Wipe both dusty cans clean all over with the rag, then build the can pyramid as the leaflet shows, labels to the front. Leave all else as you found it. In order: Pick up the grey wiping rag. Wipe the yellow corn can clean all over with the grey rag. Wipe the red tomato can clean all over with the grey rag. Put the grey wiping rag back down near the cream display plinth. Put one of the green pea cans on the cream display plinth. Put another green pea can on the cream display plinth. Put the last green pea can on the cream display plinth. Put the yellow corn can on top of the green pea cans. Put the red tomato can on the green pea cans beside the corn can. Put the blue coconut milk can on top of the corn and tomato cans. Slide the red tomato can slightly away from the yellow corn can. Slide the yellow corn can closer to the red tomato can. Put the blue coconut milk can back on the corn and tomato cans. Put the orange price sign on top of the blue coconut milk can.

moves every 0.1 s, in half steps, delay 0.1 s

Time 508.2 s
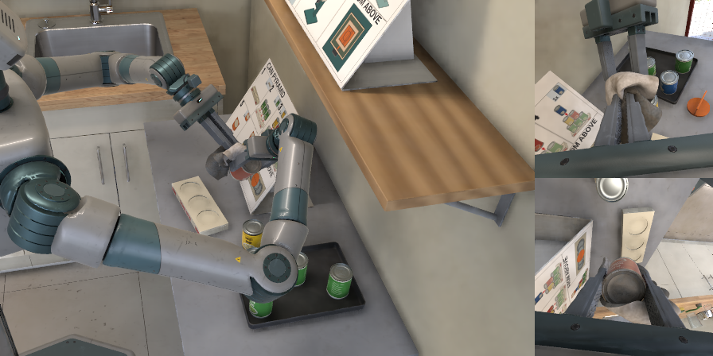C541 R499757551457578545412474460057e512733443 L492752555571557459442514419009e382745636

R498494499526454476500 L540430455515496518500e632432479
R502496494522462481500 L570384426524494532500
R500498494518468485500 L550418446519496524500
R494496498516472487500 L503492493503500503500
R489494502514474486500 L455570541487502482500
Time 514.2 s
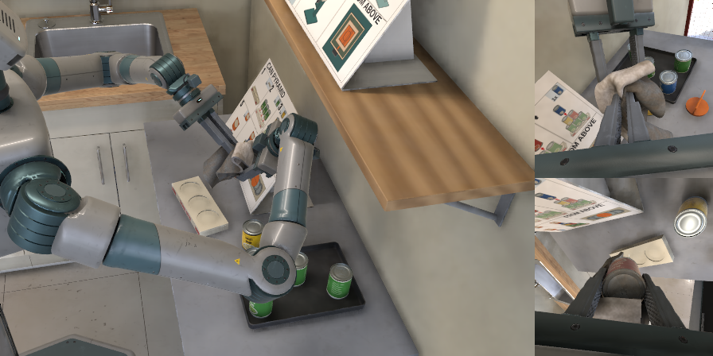C541 R499756551457578545477539411057e511736444 L492751555571558459442514419009e386744636

R497494501514476486500 L513474481506498507500e553476490
R501496496516472485500 L557404438519496524500
R505498493519468484500 L568386425522494532500
R500498496518474487500 L531448462512498515500
L482528515496500492500
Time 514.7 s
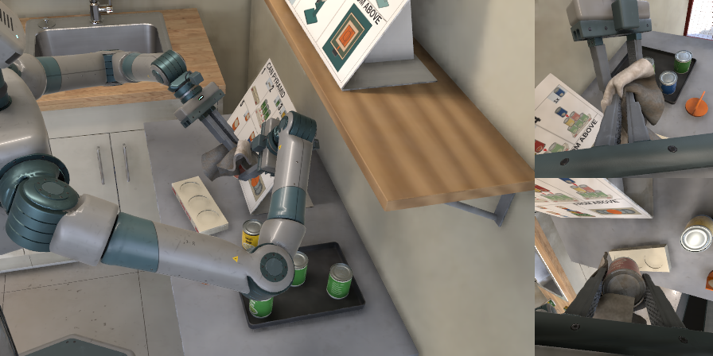C541 R500756550456578545498549413057e511736444 L498741549565567465442514420009e405733632

R490494505517470483500 L441592555482504474500
R491492507532440465500e496510511 L423616576476506467500
R493492506552408447500 L440590559482504474500
R498494499562388438500 L474540524493500489500
R501496496567382435500
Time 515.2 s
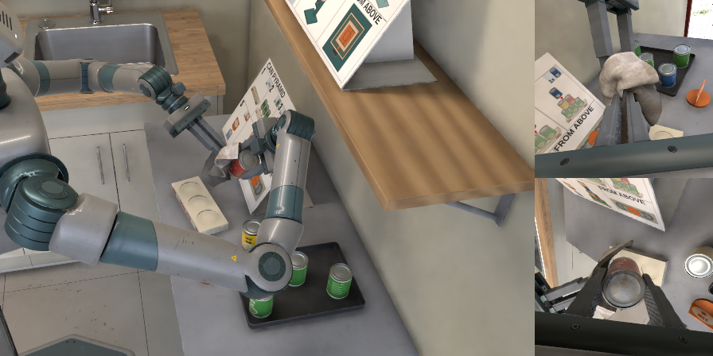C541 R499756552457578545544561434057e510737445 L488757560574552456442514419009e374749637

R505498493568380433500 L499508497501500498500
R501498496568380432500 L492518505498500495500
R496496500568380432500 L488514508
R493494502565386435500 L499492497500500500500
R496496500555402444500 L522458474507498511500e581468496
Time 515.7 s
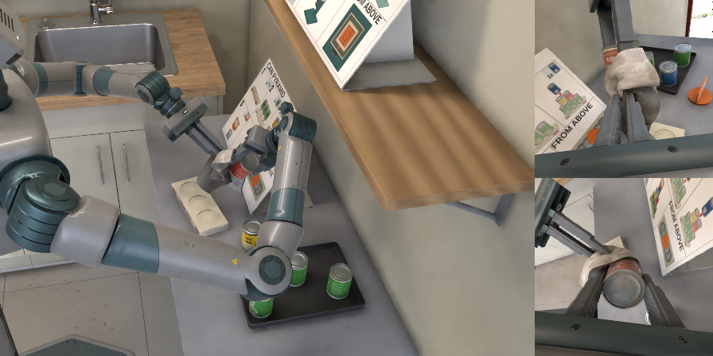C541 R499756551457578545590540517057e510739446 L487759560574551456443514419009e372750637

R501498498538430461500 L546422451516498521500
R501498496514474486500 L566390431520496531500
R499496497495510507500 L568376425524494532500
R494496498487526517500 L536430456515496518500
R494496500488524515500 L489510500499500497500
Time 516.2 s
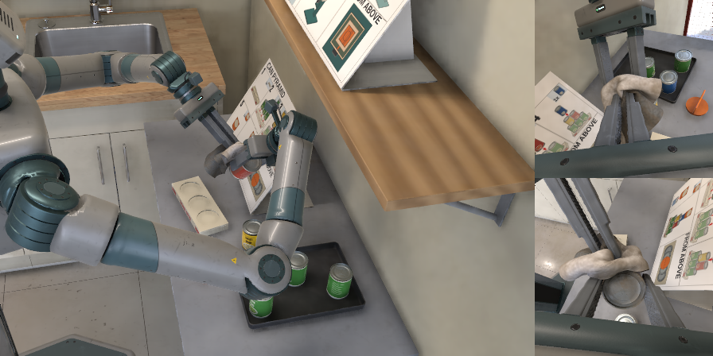C541 R500756551456578545588526540057e510738446 L498742550566567465442514420009e404734632

R491496501499504502500 L447584544483504477500
R491494507511480487500 L426616566475506469500
R493492506521462478500 L456564539487502482500
R497492503527454474500 L506484489503498503500e534484494
R500494496524458477500 L553412445519496524500
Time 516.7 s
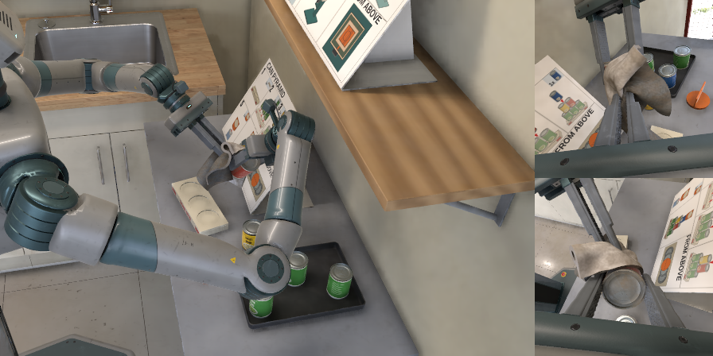C541 R499756552457579544584517551057e510739446 L490753557572555458443514419009e382746636

R503498493521464482500 L570386426524494532500
R500496494516472485500 L538438456515496518500
R494496500516474487500 L487516506498500495500
R490494503514478486500 L443588551483504477500
R489492507514476486500 L423616574478506468500
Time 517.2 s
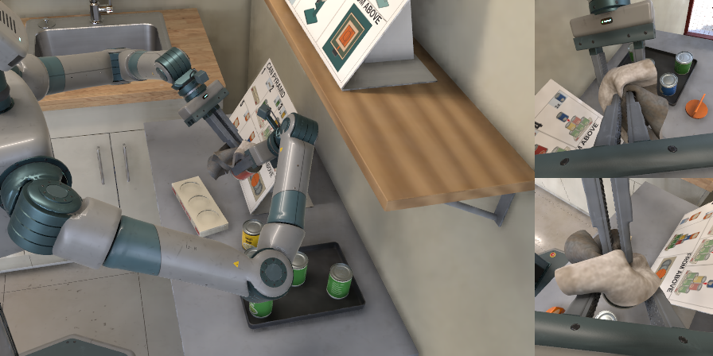C541 R500756550456578545573501569057e510739446 L496746552568563463442514420009e397739633

R492492505511478487500 L457564540487502482500
R498494499513478488500 L506488489503498503500
R501496496509484493500 L533450463510498514500e600454484
R505498493508490496500
L513480481506498507500
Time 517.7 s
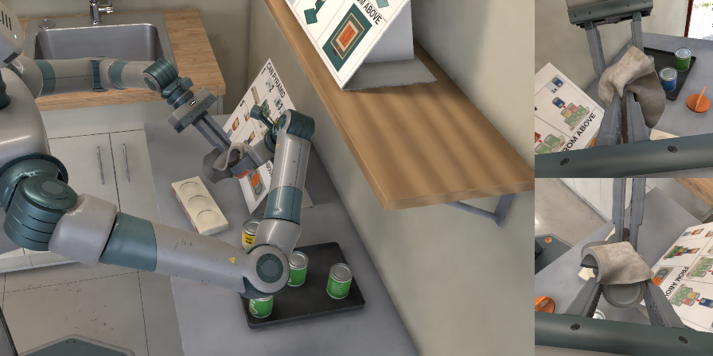C541 R500756551457578545563491577057e510739446 L494749554569561461442514420009e392742634

hold
hold
L496498499500500500500
hold
hold
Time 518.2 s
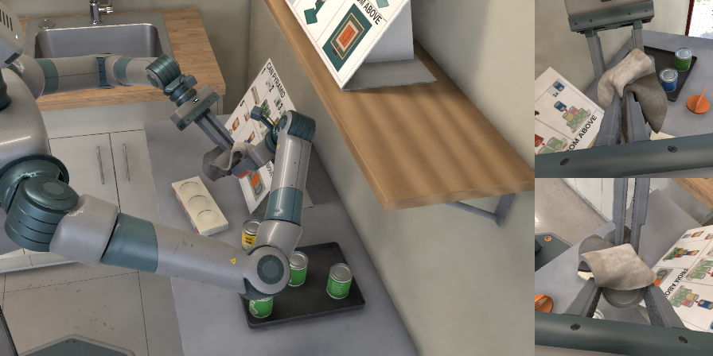C541 R499756551457578545562490578057e510739446 L494747554569561462443515419009e393741634

hold
hold
hold
hold
L500500496
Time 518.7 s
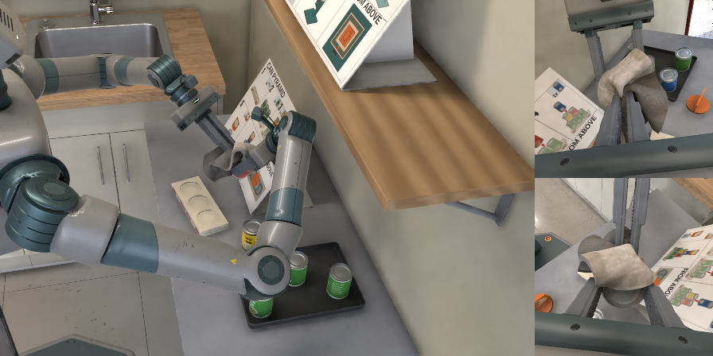C541 R499756551457578545562490578057e510739446 L494747553569561462443515419009e393741634

hold
hold
hold
hold
hold
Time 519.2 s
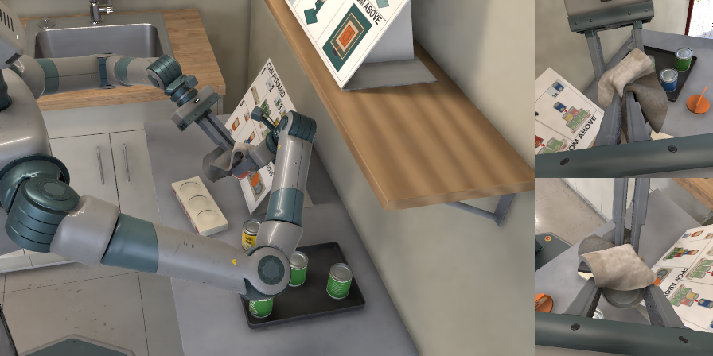C541 R500756551457578545562490578057e510739446 L494747553569562462443515419009e394741634

hold
hold
hold
hold
hold
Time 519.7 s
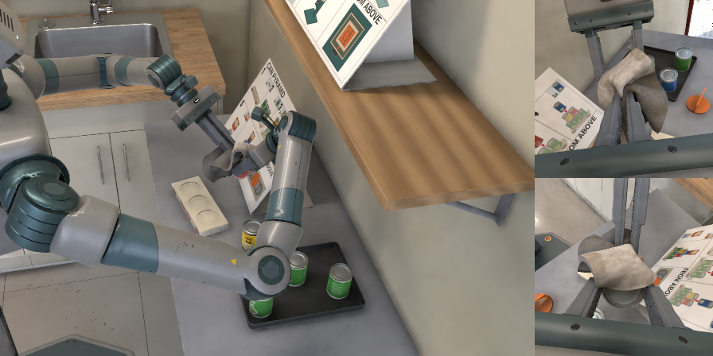C541 R500756551457578545562490578057e510739446 L494747553569562462443515419009e394741634

L513472481504500508500
L526448469510498514500
L534434461516496521500
R497496497500498500500 L536448462517496523500
L545486466515496518500
